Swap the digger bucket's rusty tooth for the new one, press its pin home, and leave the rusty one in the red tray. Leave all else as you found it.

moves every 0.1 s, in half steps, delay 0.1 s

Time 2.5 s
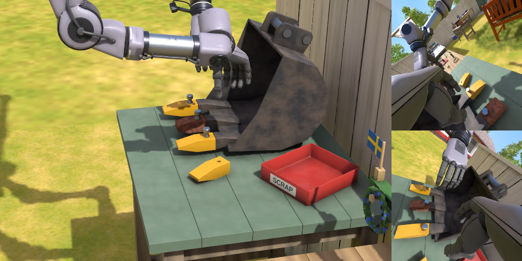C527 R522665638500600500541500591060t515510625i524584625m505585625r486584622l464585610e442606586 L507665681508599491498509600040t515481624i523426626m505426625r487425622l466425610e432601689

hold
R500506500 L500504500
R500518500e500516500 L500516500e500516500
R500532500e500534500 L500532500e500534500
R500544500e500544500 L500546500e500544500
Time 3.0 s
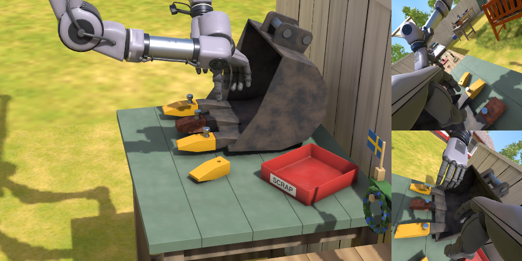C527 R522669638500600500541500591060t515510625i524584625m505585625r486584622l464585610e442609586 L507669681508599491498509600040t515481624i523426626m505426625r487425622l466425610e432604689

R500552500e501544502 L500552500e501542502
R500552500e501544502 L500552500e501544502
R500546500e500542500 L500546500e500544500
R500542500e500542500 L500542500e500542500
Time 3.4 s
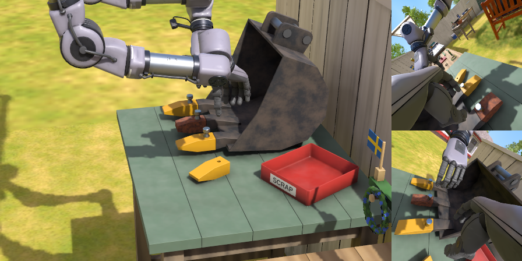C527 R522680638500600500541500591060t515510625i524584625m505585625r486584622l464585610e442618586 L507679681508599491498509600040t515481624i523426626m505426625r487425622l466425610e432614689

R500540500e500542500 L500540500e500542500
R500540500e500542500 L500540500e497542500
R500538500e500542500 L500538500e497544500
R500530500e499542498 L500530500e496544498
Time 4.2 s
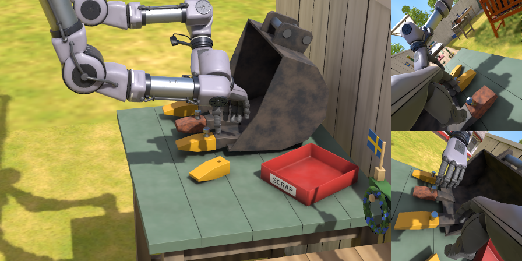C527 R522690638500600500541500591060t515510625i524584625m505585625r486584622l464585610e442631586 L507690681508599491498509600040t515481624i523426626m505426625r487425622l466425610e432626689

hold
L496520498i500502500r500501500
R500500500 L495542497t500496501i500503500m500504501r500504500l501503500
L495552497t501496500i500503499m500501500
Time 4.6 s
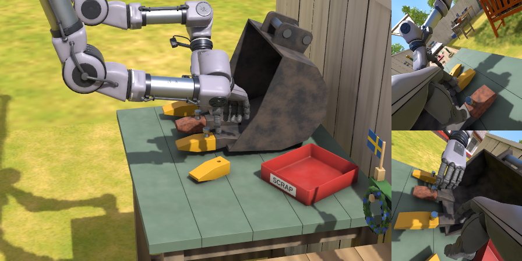C527 R522690638500600500541500591060t515510625i524584625m505585625r486584622l464585610e442631586 L507694680508599491498509600038t515481624i523427626m505426625r487426622l466425610e432626689

L497546500t500500501r500501500l500500499
L498536501t500498500i500505500m500502500r500503500l500502500
L498526501t500496500i500503500m500505500r500505500l501505500
L500514500t500494500i500504500
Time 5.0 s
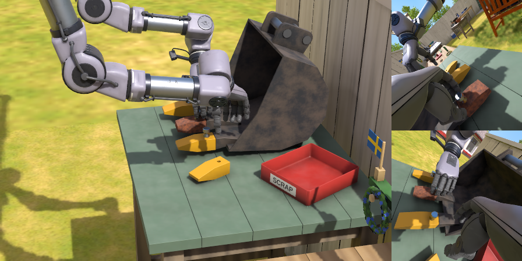C527 R522690638500600500541500591060t515510625i524584625m505585625r486584622l464585610e442631586 L506702680508599491498510600031t515477625i522432625m505429625r487430622l467429609e435625691

Lt500495500i500505500m500505500r500505500l501505500
Lt500496500m500505500r500505500l501505500
Lt500495500i500504500m500505500r500505500l501505500
Lt500495500i500499500m500505500r500505500l501505500
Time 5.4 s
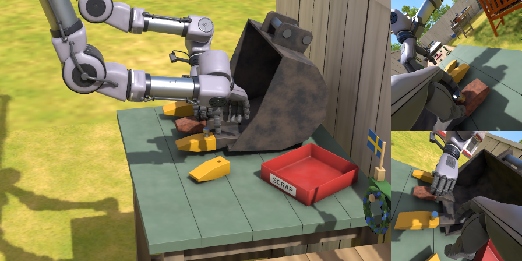C527 R522690638500600500541500591060t515510625i524584625m505585625r486584622l464585610e442631586 L506703680508599491498510600021t515472625i522435626m505436625r488437622l468435609e435625691

Lt500495500m500505500r500505500l501505500
Lt500501500m500505500r500505500l501505500
Lm500505500r500505500l501505500
Lm500505500r500505500l501505500
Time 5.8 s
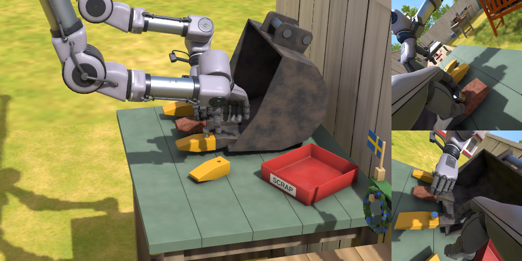C527 R522690638500600500541500591060t515510625i524584625m505585625r486584622l464585610e442631586 L506703680508599491498509600017t515470625i522434626m505442625r488443622l470441609e435625691

Lm500505500r500506500l501505500
Lm500505500r500505500l501505500
Lt500497500i500501500m500501500r500499500l500500499
Lt501490498i500505499m500501499r500498500l500499500
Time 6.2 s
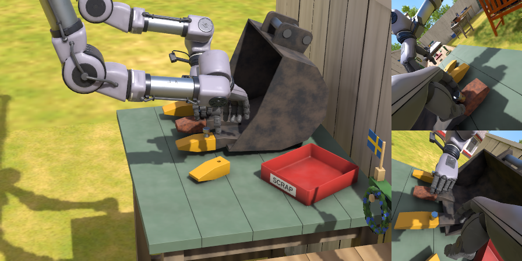C527 R522690638500600500541500591060t515510625i524584625m505585625r486584622l464585610e442631586 L506703680508599491498509600015t515471625i522434626m505447626r489448622l471447609e435625691

L500498500t501483495i499509498m500503498r500498500
R497500505 L500490500t502480493i499511497m500504498
R496500511 L500480500t502484494m500504498
R494500518 L501464502t502486495i499511497m500504499r500501500l500501500
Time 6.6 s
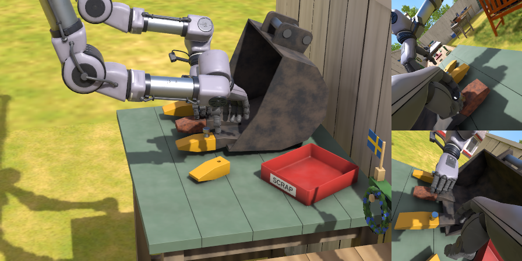C527 R521690639500600500541500591060t515510625i524584625m505585625r486584622l464585610e441631587 L506702680508599491498509600004t515462623i522436625m505449624r489446622l470445610e434625690

R496498521 L506448501t502485495i499512496m500503499r500502500
R493498523 L504438499i499513496l500502500
R493498526 L500438503i499513496m500503499r500502500
R490500523 L494436515
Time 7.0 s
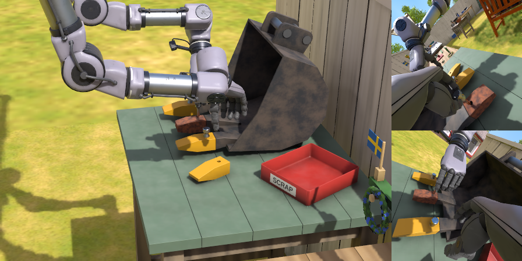C527 R520690644500600500541500591060t515510625i524584625m505585625r486584622l464585610e440631590 L506690680508599491498509600000t514459622i522437625m505451624r489448622l471446610e431627688

R493500521 L492438532l500501500
R495500517500502500500 L491458546t503487495
R496500514 L490486549
L494500531
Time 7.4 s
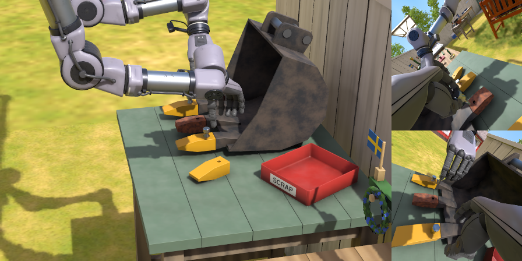C527 R519690648500600500541500591060t515510625i524584625m505585625r486584622l464585610e439631593 L504681688508599491498509600000t514459622i522438625m505452624r489449622l471447610e428628693

hold
hold
R500500500
B500500501
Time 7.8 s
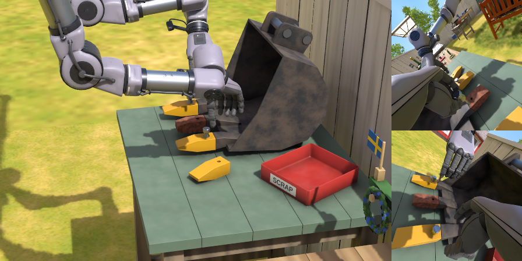C527 R519690648500600500541500591060t515510625i524584625m505585625r486584622l464585610e439631593 L504682690508599491498509600000t514459622i522438625m505452624r489449622l471447610e428628695

B499497508
B497492520
B495485534
B493480546
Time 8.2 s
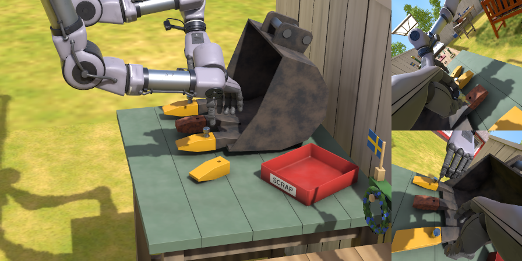C527 R517690651500600500536500593060t515510625i524584625m505585625r486584622l464585610e441631592 L501681692508599491492509599000t514459622i522438625m505452624r489449622l471447610e425628693

B492476556
B492472565
B491469571
B491468575
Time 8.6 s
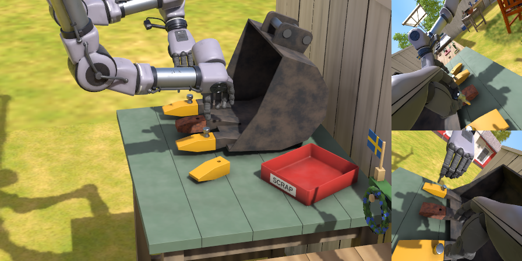C527 R512690661500600500519500598060t515510625i524584625m505585625r486584622l464585610e448631589 L489681698510599493474510596000t514459622i522438625m505452624r489449622l471447610e413628685

B490468577
B491468576
B491469573
B491471568
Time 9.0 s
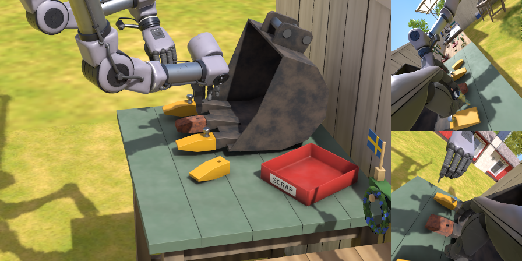C527 R504690672500600500496500600060t515510625i524584625m505585625r486584622l464585610e457631587 L472682703511599495453510588000t514459622i522438625m505452624r489449622l471447610e402628673

B492475559
B493479550
B495484537
B497490524
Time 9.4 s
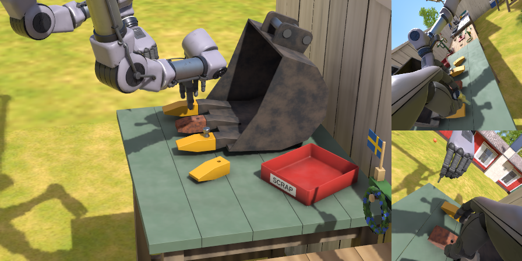C527 R497690677500600500481500598060t515510625i524584625m505585625r486584622l464585610e463631587 L461682703512599497441510580000t514459622i522438625m505452624r489449622l471447610e396628664

Lt504487495i499513496r500501500
hold
hold
hold
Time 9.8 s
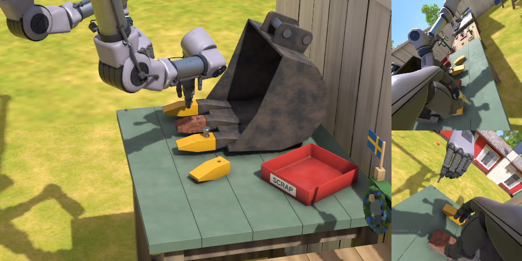C527 R496690678500600500480500598060t515510625i524584625m505585625r486584622l464585610e464631587 L460682704512599497439509579000t515460622i522438625m505452624r489449622l471447610e396628663

hold
L513506510498494501500t503489496i499511496l500501500
L529514520497488500500t502492498i499509497m500501500
L542520530496484498500t502495499i499508498
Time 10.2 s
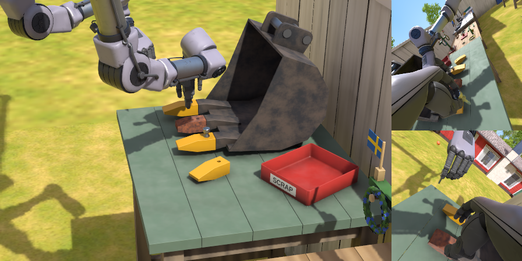C527 R496690678500600500480500598060t515510625i524584625m505585625r486584622l464585610e464631587 L463683705512599497436510576000t515460623i522438625m505452624r489449622l471448610e397627665

L546522532496482498500t502496499i499507498m500500501
L540518527497486500500t502496499i499506498m500499500
L528512519497490500500t502497499
L516508510499494498500i499505499
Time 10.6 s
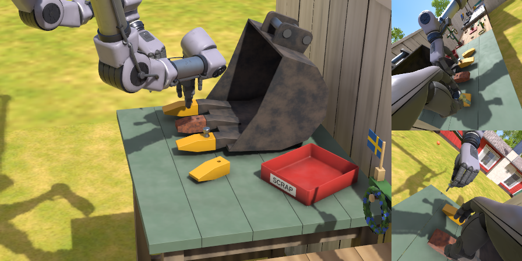C527 R496690678500600500480500598060t515510625i524584625m505585625r486584622l464585610e464631587 L470687711512599495429512570002t516462623i522438625m505451624r489449622l471448610e402623670

Lt501497499
Lt500497499i500504499
hold
B500500499
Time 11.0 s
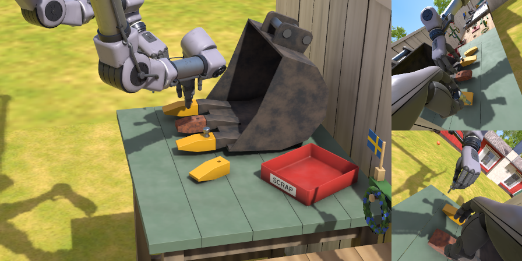C527 R496690678500600500480500598060t515510625i524584625m505585625r486584622l464585610e464631587 L472687711513599495428513568003t516463624i522439625m505451624r489449622l471448610e403622672

B500500491
B500500475
B500500458
B500499444
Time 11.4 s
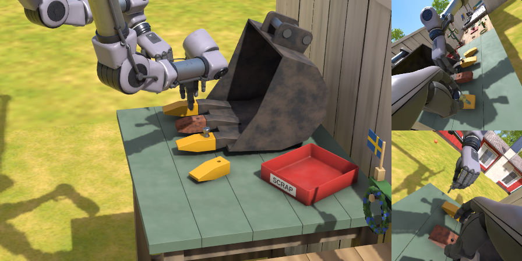C527 R501690672500600500486500599060t515510625i524584625m505585625r486584622l464585610e463631583 L479687707513599494433513573003t515463624i522439625m505451624r489449622l471448610e408622672

Li500503499 B500499435
B499499431
B499499433
B500499440
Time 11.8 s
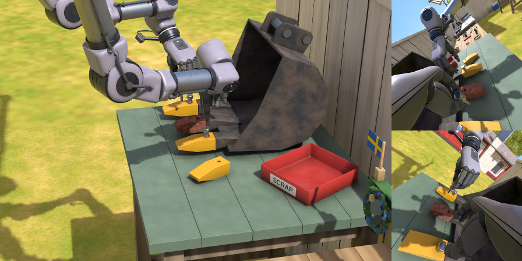C527 R513690652500600500505500600060t515510625i524584625m505585625r486584622l464585610e459631572 L498687690511599492448513584003t515463624i522438625m505451624r489449622l471448610e422622669

B500499453
L500498503 B500500470
B500500487
hold
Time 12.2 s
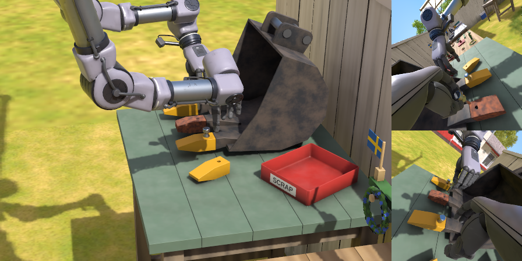C527 R518690640500600500515500599060t515510625i524584625m505585625r486584622l464585610e457631567 L507687680510599491457513589003t515463624i522438625m505451624r489449622l471448610e429622667

hold
hold
hold
hold
L499516498505500503500
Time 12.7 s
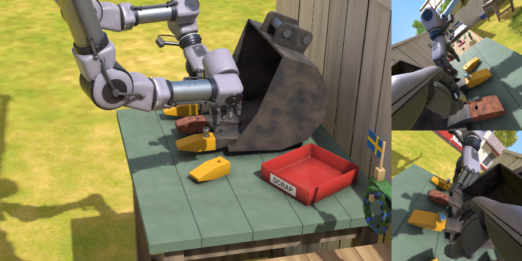C527 R518690641500600500515500599060t515510625i524584625m505585625r486584622l464585610e456631566 L507687680511599491457513589003t515463624i522438625m505451624r489449622l471448610e429622667

L496530495508498507500
L496530495
L497522497504500502500
hold
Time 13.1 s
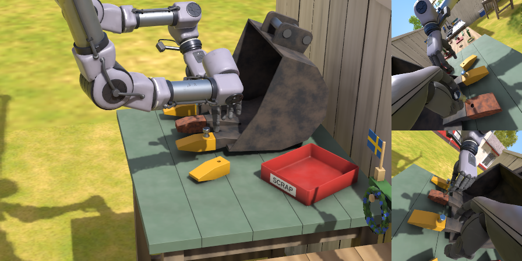C527 R518690640500600500515500599060t515510625i524584625m505585625r486584622l464585610e456631566 L506693680508600494456508589003t515463624i522438625m505451624r489449622l471448610e430622666

L502502499500500500500
hold
hold
hold
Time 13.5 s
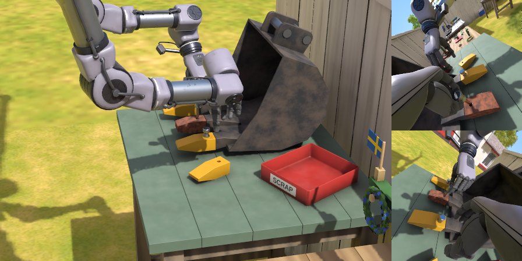C527 R518690641500600500515500599060t515510625i524584625m505585625r486584622l464585610e456631566 L506693680508600495456508589003t515463624i522438625m505451624r489449622l471448610e431622666

L498502501
L500506503503500500500
L500508503
L502508499
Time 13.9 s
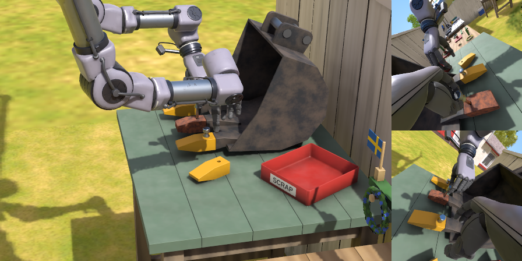C527 R518690641500600500515500599060t515510625i524584625m505585625r486584622l464585610e456631566 L506694680507600496456507589003t515463624i522438625m505451624r489449622l471448610e431621666

L500510500
L500510500
L500510500
L500510500
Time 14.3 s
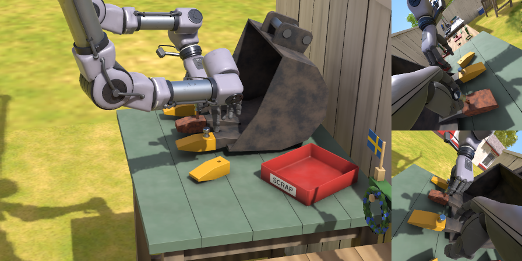C527 R518690641500600500515500599060t515510625i524584625m505585625r486584622l464585610e456631566 L506696680507600496456507589003t515463624i522438625m505451624r489449622l471448610e431621666

L500512500
L501510502
hold
L497498500
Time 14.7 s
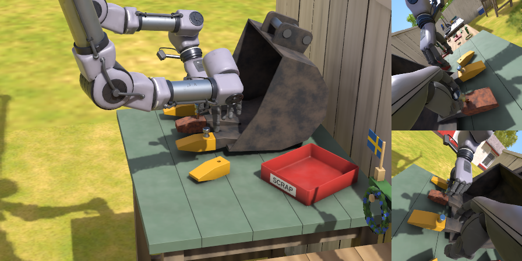C527 R518690641500600500515500599060t515510625i524584625m505585625r486584622l464585610e456631566 L507698680508600496456507589002t515462623i522438625m505451624r489449622l471448610e433620667

hold
hold
hold
L500502500
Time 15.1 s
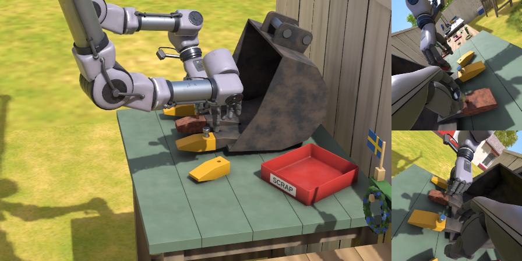C527 R518690641500600500515500599060t515510625i524584625m505585625r486584622l464585610e456631566 L506698680507600496456507589002t515462623i522438625m505451624r489449622l471448610e432621667

hold
Lt500498500i500502500
Lt500499500i500501500
Lt500501500i500499500
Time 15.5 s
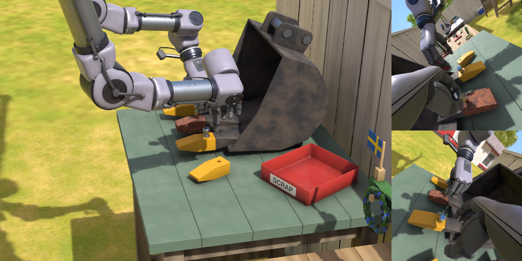C527 R518690641500600500515500599060t515510625i524584625m505585625r486584622l464585610e456631566 L506698680507600496456507589003t515462624i522438626m505451624r489449622l471448610e432620667

Lm500499500r500499500l500499500
Lt500501500i500499500m500498500r500498500l500498500
Lt500502500i500499500
Lt500504500i500496500m500496500r500496500l499496500
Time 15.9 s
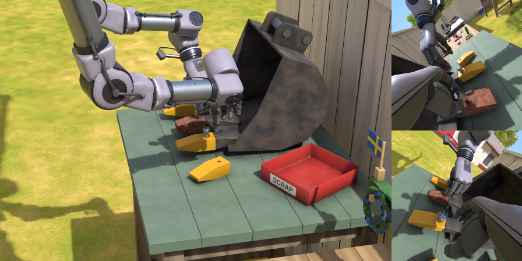C527 R518690641500600500515500599060t515510625i524584625m505585625r486584622l464585610e456631566 L506698680507600496456507589005t515464624i522436625m505449624r489448622l471447610e432620667

Lt500508500i501492500m500490501r499491500l498492500
Lt500511501i501490500m500483501r499485500l497488500
Lt500508501i501494500m500485501r499489500
Li500498500r499490500l498492500
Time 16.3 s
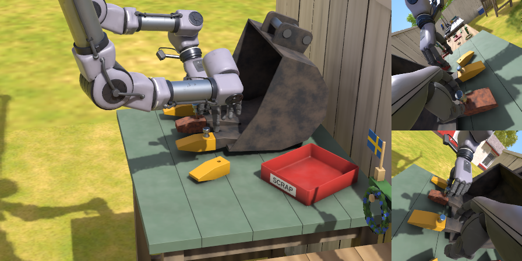C527 R518690641500600500515500599060t515510625i524584625m505585625r486584622l464585610e456631566 L506698680507600496456507589028t515474624i523427625m505434625r488435622l468436610e432620667

Lt500502500i500502500l499494500
Lr500497500
Li500503500
hold
hold
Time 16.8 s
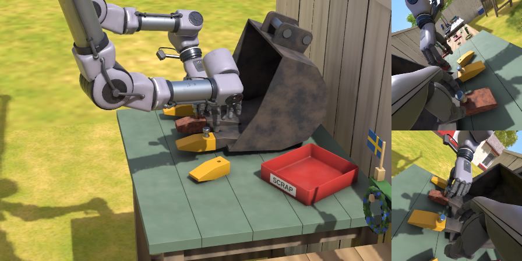C527 R518690641500600500515500599060t515510625i524584625m505585625r486584622l464585610e456631566 L506698680507600496456507589030t515475624i523430625m505431625r487430622l467430610e432620667

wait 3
L496500498499500498500
L491500495499500496500
L488502494498500494500
L491502495
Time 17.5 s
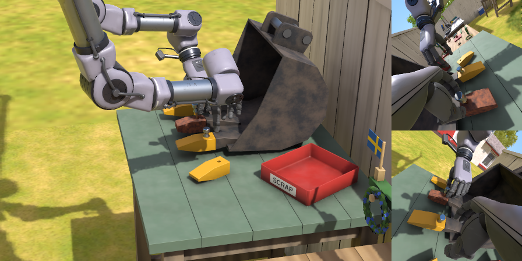C527 R518690641500600500515500599060t515510625i524584625m505585625r486584622l464585610e456631566 L505698680509600496456508589029t515475624i522430625m505431625r487430622l467430610e430622666

L496500498
L499500498499500498500
hold
hold
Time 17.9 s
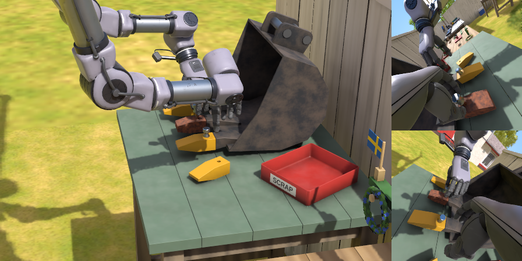C527 R518690641500600500515500599060t515510625i524584625m505585625r486584622l464585610e456631566 L504698679511599495456510589029t515475624i522430625m505431625r487430622l467430610e428623666

L497500500t500498500i500502500m500502500r500503500l500502500
L494500499t500495500i500505500m500505500r500506500l501505500
hold
Lt500496500i500505500m500505500r501506500l501505500
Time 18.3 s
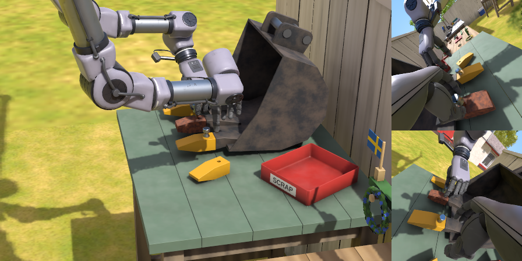C527 R518690641500600500515500599060t515510625i524584625m505585625r486584622l464585610e456631566 L503698679511599494456510589024t515473624i522433625m505434625r488434622l468433610e427623665

Lt500496500i500505500m500505500r501506500l501506500
Lt500496500i500505500m500505500r501506500l501506500
Lt500496500i500505500m500505500r501506500l501506500
Lt500496500i500505500m500505500r501506500l501506500
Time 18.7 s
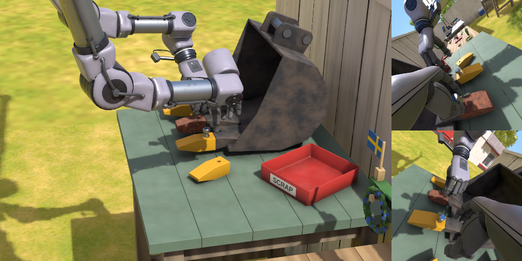C527 R518690641500600500515500599060t515510625i524584625m505585625r486584622l464585610e456631566 L503698679511599494456510589013t515468624i522439625m505440625r488441622l469440610e427623665

Lt500501500m500501500r501506500l501506500
L500502500t501492498i500503499m500501499r500502500l501503500
Lt502484495i500506497m500502498
Lt502478492i499508496m500504498
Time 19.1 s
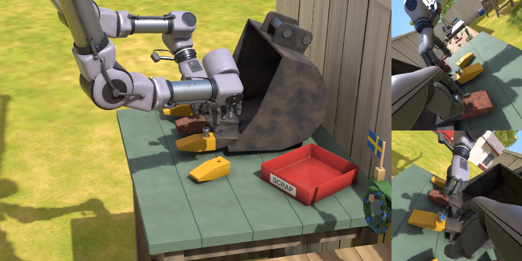C527 R518690641500600500515500599060t515510625i524584625m505585625r486584622l464585610e456631566 L503698679511599494456510589011t515467624i521441626m505442625r489447622l470446610e427623666

Lt501487496i499507498m500503499
Lt500496499i500504499
L499500498t501499500m500503499
L499492498
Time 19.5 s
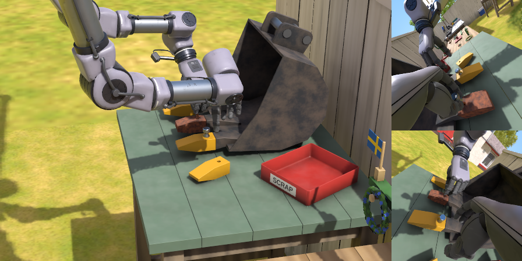C527 R518690641500600500515500599060t515510625i524584625m505585625r486584622l464585610e456631566 L503698679511599495456510589008t515464624i521441625m505441625r489446622l470445610e427623665

L499482498t501497499m500502499
L502472499t500493498i500505499m500503499r500502500l500501500
L501464502t500492498
L500456500t501491497i500505498
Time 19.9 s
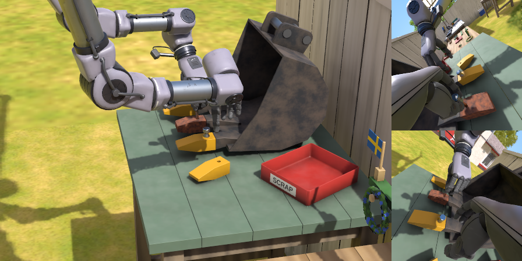C527 R518690641500600500515500599060t515510625i524584625m505585625r486584622l464585610e456631566 L503694679511599495456510589008t515465624i521442625m505442625r489447622l470446610e426625664

L500452500t501490497i500506498m500504499
L502452499t502489497i499507498m500505498
L502458499t502488497i499508498
L500476500t502487496i499509497m500506498l500501500
